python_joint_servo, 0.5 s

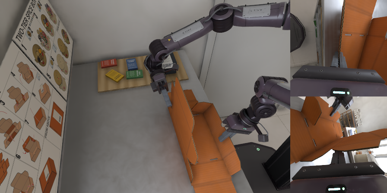R joints 79 34 -106 43 -49 79 124, 592 -169 961, -14 93 -33, 19 35 92, 0. L joints 104 2 -122 115 -66 -26 112, 411 1 898, 46 1 -89, 89 0 46, 3. Torso joints 756. Base. Camera 748 373 1653, -7 -65 -75, -99 16 -5
right.servo_j([1.385, 0.590, -1.844, 0.752, -0.861, 1.382, 2.161])
right.gripper.move(0.000)
left.servo_j([1.818, 0.032, -2.133, 2.007, -1.145, -0.448, 1.948])
left.gripper.move(0.003)
torso.move(0.756)
base.move(0.000, 0.000, 0.000)

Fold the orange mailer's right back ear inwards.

right.servo_j([1.338, 0.413, -2.061, 0.319, -0.603, 1.493, 2.291])
right.gripper.move(0.005)
left.servo_j([1.807, 0.155, -2.069, 1.779, -1.077, 0.050, 1.603])
left.gripper.move(0.000)
